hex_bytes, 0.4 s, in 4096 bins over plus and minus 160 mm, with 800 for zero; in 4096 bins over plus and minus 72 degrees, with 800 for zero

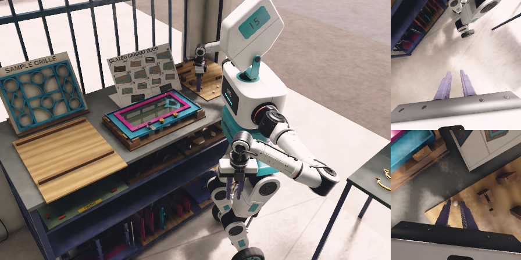R 65 1091 1834, 0 100 0, 0 0 100, 29. L 182 956 839, 0 100 0, 100 0 4, 27. Base. Camera 1123, 3 61 79, 100 -4 0

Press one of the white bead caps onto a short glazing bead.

8007F8855800800800FFF800800800800800800C9D800800800
